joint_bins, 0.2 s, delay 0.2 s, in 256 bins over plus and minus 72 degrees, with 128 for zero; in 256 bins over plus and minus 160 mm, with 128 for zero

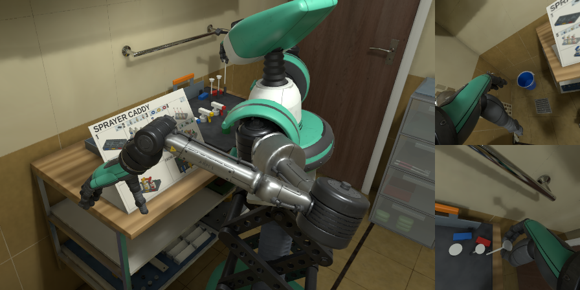R joints 119 93 -100 57 73 -64 16, 383 -800 213, -2 0 -100, 64 -77 -1, 13, tips 15 34 123, 23 61 125, 6 62 125, -10 42 56, -22 41 51. L joints 90 131 -62 133 106 -67 6, 302 437 282, -1 0 -100, -100 0 1, 96, tips 15 12 123, 21 -106 124, 4 -106 125, -12 -107 122, -28 -104 102. Torso joints 241. Base. Camera -43 959 797, 21 -83 -52, -96 -27 4

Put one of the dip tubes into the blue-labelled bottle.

126 136 132 151 124 121 139 0 128 128 128 128 128 128 128 128 128 128 128 128 128 128 128 128 128 128 128 128 128 128 255 128 128 128 128 128 128 128 128 128 128 128 128 128 128 128 128 128 128 128
